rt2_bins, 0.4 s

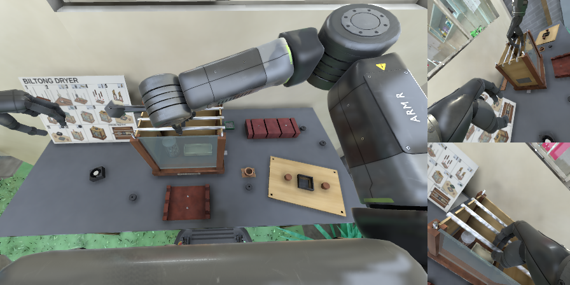R 389 93 245, 0 0 -100, 100 5 0, 8, tips 16 35 125, 24 59 126, 6 58 126, -10 42 58, -22 42 52. L 378 449 279, 12 -17 -98, -56 80 -20, 40, tips 15 -19 124, 24 -74 126, 6 -74 125, -10 -40 66, -22 -39 60. Base. Head -2 54. Camera 89 1 616, 55 -2 -84, -3 -100 0

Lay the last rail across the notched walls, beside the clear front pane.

0 128 128 128 128 128 128 210 128 123 128 128 132 128 128 133 128 128 128 129 128 128 128 128 128 128 128 128 128 150 128 128 128 128 128 128 128 128 128 128 128 128 128 128 128 128 128 128 128 128
